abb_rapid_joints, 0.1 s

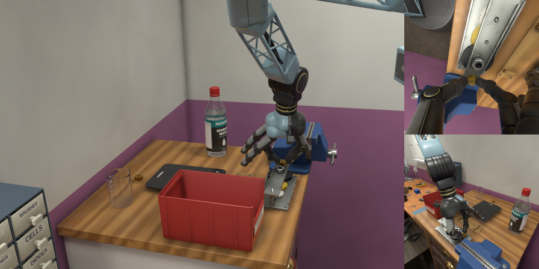R joints -14 74 -49 133 -59 -36 53, 406 -301 78, -1 -27 -96, 100 -4 0, 14, tips 0 -19 175, 30 117 163, 0 18 177, -30 116 163. Torso joints 805. Camera 588 925 643, 5 -93 -36, -100 -3 -5
MoveAbsJ [-14.5,74.0,-48.6,133.3,-59.3,-36.1,53.4], vmax, fine, tool0;
g_MoveTo 13.5;
Set_thumb [0.0,-19.3,175.1];
Set_index [30.3,117.4,162.6];
Set_middle [0.0,17.6,177.0];
Set_ring [-30.3,116.5,163.1];
Set_torso [805.2];

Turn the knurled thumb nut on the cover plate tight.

MoveAbsJ [-11.4,70.5,-45.3,131.8,-64.1,-29.5,65.2], vmax, fine, tool0;
g_MoveTo 0.2;
Set_thumb [0.0,-16.6,174.1];
Set_middle [0.0,11.3,175.2];
Set_ring [-30.3,116.6,163.0];
